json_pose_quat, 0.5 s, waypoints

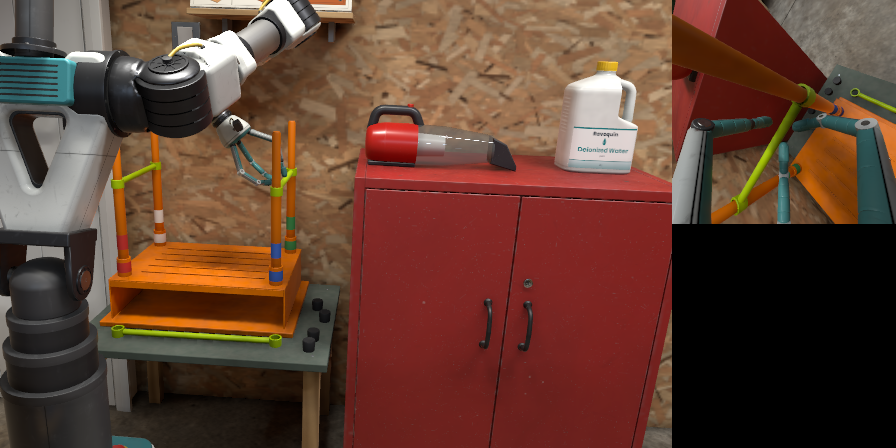R 621 -278 843, 2 -67 -74, 3 74 -67, 32, tips 0 -26 193, 17 10 182, -18 10 182. Base. Camera -821 -520 1154, 96 6 -28, 7 -100 3
{"arm": {"position": [0.621, -0.278, 0.843], "rotation": [0.016, 0.009, 0.934, -0.358], "gripper": 0.032, "thumb": [0.000, -0.026, 0.193], "index": [0.017, 0.010, 0.182], "middle": [-0.018, 0.010, 0.182]}, "base": [0.000, 0.000, 0.000]}

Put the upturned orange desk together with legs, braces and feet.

{"arm": {"position": [0.620, -0.222, 0.848], "rotation": [0.042, -0.095, 0.953, -0.286], "gripper": 0.051, "thumb": [0.000, -0.035, 0.190], "index": [0.029, 0.016, 0.185], "middle": [-0.029, 0.016, 0.186]}}
